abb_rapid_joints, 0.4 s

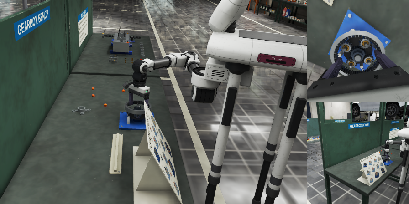R joints 74 98 -81 134 -78 91 -5, 580 -35 95, 0 0 -100, 91 -42 0, 96. Torso joints 633. Base. Camera 136 1379 786, 23 -89 -41, -96 -28 7
MoveAbsJ [73.8,97.7,-81.5,133.8,-78.5,90.6,-4.8], vmax, fine, tool0;
g_MoveTo 96.0;
Set_torso [633.4];
Set_base [0.0,0.0,0.0];

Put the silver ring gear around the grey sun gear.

MoveAbsJ [73.7,96.9,-84.1,134.3,-81.0,89.6,-4.4], vmax, fine, tool0;
g_MoveTo 105.4;
Set_base [0.0,0.1,0.0];
